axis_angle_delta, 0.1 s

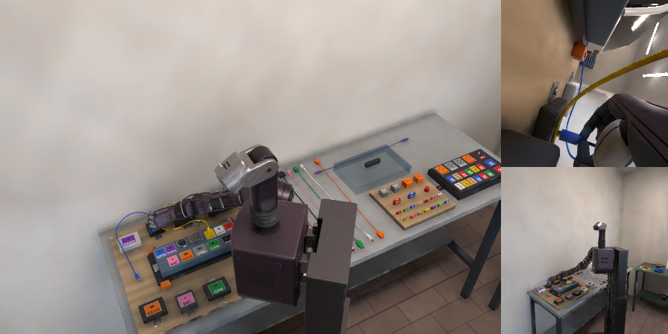R 578 -323 63, 89 -25 -39, 33 93 16, 0, tips 12 30 91, 16 43 92, 6 38 53, -8 36 47, -18 36 43. Base. Camera -143 692 1311, 23 -72 -65, -97 -25 -6

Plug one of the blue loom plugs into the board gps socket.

position: 0.1 0.0 -1.0; rotation: 0.54 0.78 -0.32 1.0; thumb: 0.4 1.4 -0.7; index: 0.3 -1.2 -0.8; middle: 0.0 0.0 0.0; ring: 0.0 0.0 -0.1; little: 0.0 0.0 0.0
base: 0.0 0.0 0.0
